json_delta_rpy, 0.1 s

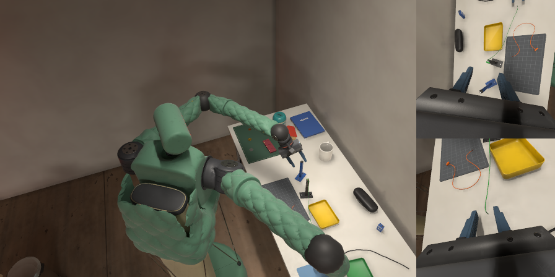R 70 -668 30, 63 37 -68, 50 -86 0, 35. L 392 -514 282, -11 -50 -86, -36 82 -44, 55. Camera -723 -627 1695, 60 33 -73, 33 -93 -15

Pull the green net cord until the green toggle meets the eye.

{"right": {"position": {"x": -4.8, "y": -2.6, "z": 19.6}, "rotation": {"roll": -0.1, "pitch": -0.2, "yaw": 0.0}, "grip": 0.38}}
